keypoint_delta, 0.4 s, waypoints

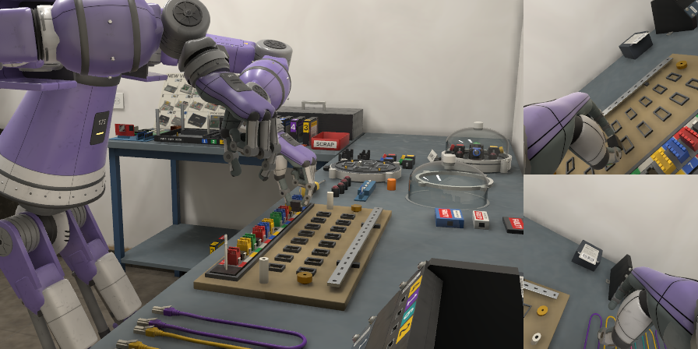R -17 165 806, 0 100 -1, 82 -1 -57, 19, tips 15 23 124, 15 70 125, 7 44 74, -10 40 66. L 70 299 1146, 5 100 -3, -89 6 46, 8, tips 15 -32 124, 15 -65 125, 7 -43 66, -10 -41 58. Base. Camera 384, 0 21 98, 100 0 0

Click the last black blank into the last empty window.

R501500501496500502503500497t499500500i500500500m500500500r500500499 L452528497506499496494501508t501487496i502512497m500499498r500499498 B499500500
